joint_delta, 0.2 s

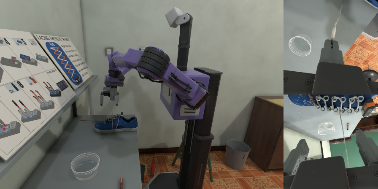R joints 127 51 38 107 -2 -48 107, 494 -121 178, 3 76 -64, -100 3 0, 94. L joints 127 29 73 105 -34 -101 27, 452 62 284, 12 3 -99, -96 -26 -13, 2. Torso joints 738. Base. Camera 379 862 567, -11 -94 -31, -99 10 2

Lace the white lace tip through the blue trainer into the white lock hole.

R498499500501499504499501 L436525455514449568539498 T501 B500500500
